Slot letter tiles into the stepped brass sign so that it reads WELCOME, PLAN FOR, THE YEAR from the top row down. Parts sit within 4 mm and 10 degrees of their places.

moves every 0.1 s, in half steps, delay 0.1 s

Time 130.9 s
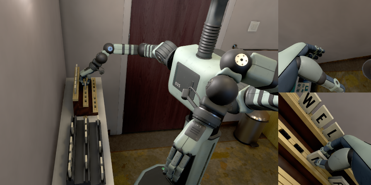C534 R435688542495600499403495477006t513529605i520547606m506547606r492535547e525635572 L539610338500600500567500575081t513510603i518411604m503411605r489410602e620566358

Rt500499500i500501500m500501500
Rt500497500i500503500m500503500
Rt500495500i500506500m500506500r500499502
Rt500497500i500505500r500499504
Rt500499500r500498505
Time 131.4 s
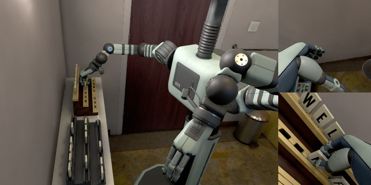C534 R435688542495600499403495477014t513525605i521552606m506552606r492535548e525635572 L539609338500600500567500575081t513510603i518411604m503411605r489410602e620566358

R502496500m500501500r500499505
R502482500t499501500i499500500r500500504
R504468499r500501503
R508462487
R512466471r500500501
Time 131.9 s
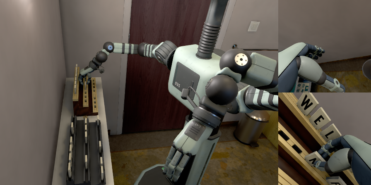C534 R435684541495600499403495478016t512525605i520554606m506554606r492534555e525634572 L539609338500600500567500575081t513510603i518411604m503411605r489410602e620566358

R519476444e490498497
R527486419t500499500e483496494
R533494403t500498500i500502500m500502500e473484492
R532498397500500498500e455462490
R527500399e441440486
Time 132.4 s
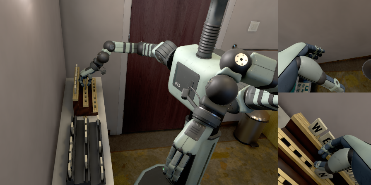C534 R441680523495600499403495478018t512524605i520554606m506555606r492534555e519630571 L539609338500600500567500575081t513510603i518411604m503411605r489410602e620566358

R521500404e426406476
R517500417500502500500e414360461
R511500433500504498500e415354438
R510502437e426380422
R510502423
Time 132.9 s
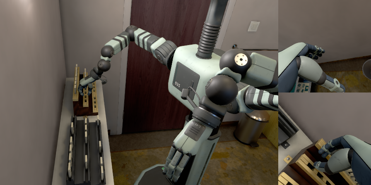C534 R445680500497600500402497479019t512523605i520555606m506556606r492534555e498599559 L539610338500600500567500575081t513510603i518411604m503411605r489410602e620566358

R506498408500500500500
R504500396500502498500
R500502389
R500502389500502498500
R500500391
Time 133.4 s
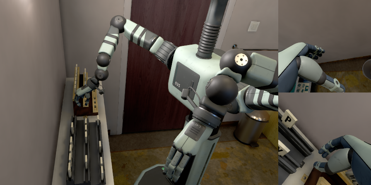C534 R446682474498600500402498479019t512523605i520555606m506556606r492534555e483586526 L539610338500600500567500575081t513510603i518411604m503411605r489410602e620566358

R500500393
R500500393
R498502393
R498502393500500498500
R499504397
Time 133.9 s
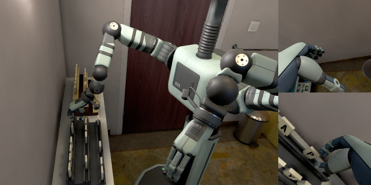C534 R445683445500600500402500480019t512523605i520555606m506556606r492534555e481587496 L539610338500600500567500575081t513510603i518411604m503411605r489410602e621566358

R499506403
R498510421498500502500
R499512447
R501510474
R501504492
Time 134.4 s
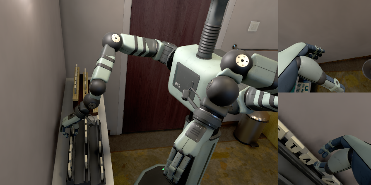C534 R445685424500600500402500480019t512523605i520555606m506556606r492534555e484593479 L539610338500600500567500575081t513510603i518411604m503411605r489410602e621566358

hold
hold
hold
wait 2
R499498506
hold
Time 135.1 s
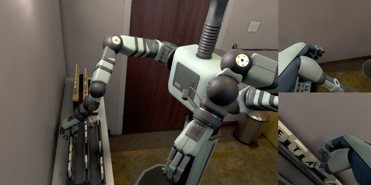C534 R445686423500600500402500480019t512523605i520555606m506556606r492534555e484593479 L539610338500600500567500575081t513510603i518411604m503411605r489410602e621566358

R499500506
hold
hold
R502508502
R502518500t500501500i500498500m500498500
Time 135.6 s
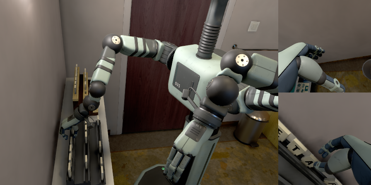C534 R444686424500600500402500480019t512523605i520555606m506556606r492534555e484594479 L539610338500600500567500575081t513510603i518411604m503411605r489410602e621566358

R502524500
R502526502t500503500i500498500m500497500
R499520504t500506500i500495500m500495500
R499514504t500506500i500494500m500494500
Rt500506500i500494500m500494500
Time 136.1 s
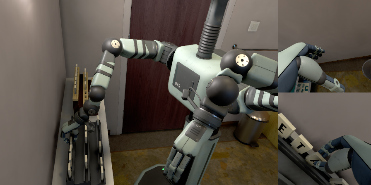C534 R444692424500600500402500480011t512528605i520551606m506551606r492534555e483598478 L539610338500600500567500575081t513510603i518411604m503411605r489410602e621566358

R502502502t500506499i500493499m500494499
Rt500501499i500493499m500498499
R502496502t501506498i500498499m499497498
R502484502t501511497i499497499m499496498r500500498e497500504
R501468506t502516495i499496498m499494498
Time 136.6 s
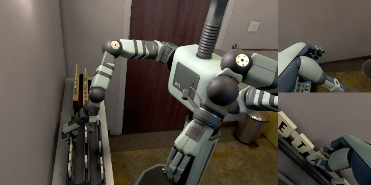C534 R445692424500600500402500480005t512529605i520546606m505547605r492534555e483597478 L539610338500600500567500575081t513510603i518411604m503411605r489410602e621566358

R501454522t502514495r500500497
R505448541i498494497m500494497
R507456571r500500498
R508470596t501512496r500500498
R510486608
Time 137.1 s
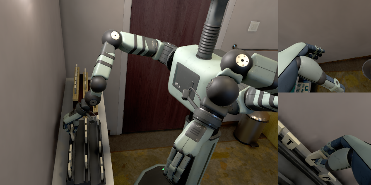C534 R446681434500600500402500480003t513531604i519547605m506547606r492534552e481587492 L539610338500600500567500575081t513510603i518411604m503411605r489410602e621566359

R510494612r500500498
R510498612
R510498610r500501498e502498609
R510498610500498502500e509508614
R510498612e520512622
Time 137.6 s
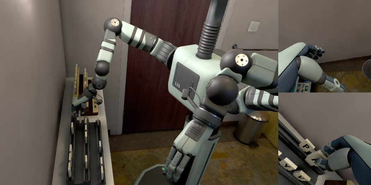C534 R448680463499600500402499480003t512531605i519547605m506547606r492534549e482585521 L539610338500600500567500575081t513510603i518411604m503411605r489410602e621566358

R510498612r500501499e534518627
R510496610500500502500
R506498610
R502498607500498502500
R498500589e585612620
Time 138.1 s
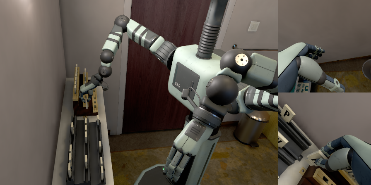C534 R449679492497600499402497479003t512531605i519547605m506547606r492536548e497596556 L539610338500600500567500575081t513510603i518411604m503411605r489410602e620566358

R497500566498498500500
R496500558e574646554
R489500565e568614533
R476500588502500500500
R465500596
